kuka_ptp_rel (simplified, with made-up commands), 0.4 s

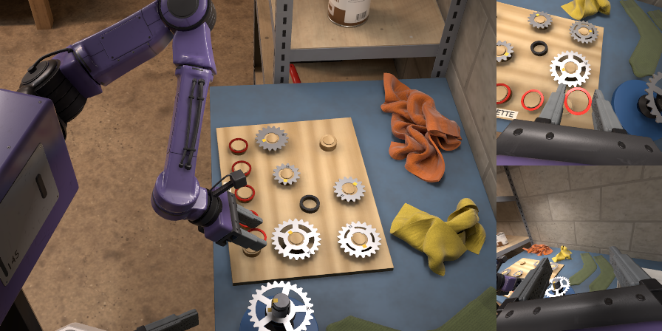R joints 132 88 56 136 -108 -11 -156, 505 -167 356, 73 68 -7, 69 -72 9, 94. L joints 122 40 43 134 21 92 99, 472 201 101, 64 28 -72, 40 -91 0, 44. Torso joints 766. Base. Camera 673 -536 1210, -18 62 -76, 96 28 0

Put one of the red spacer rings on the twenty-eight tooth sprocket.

R: PTP_REL {A1 0.00, A2 0.00, A3 0.04, A4 0.07, A5 -0.27, A6 -0.06, A7 0.32}
L: PTP_REL {A1 2.29, A2 0.23, A3 7.09, A4 -4.62, A5 10.35, A6 -12.65, A7 -14.52}
L: GRIP(33.2)
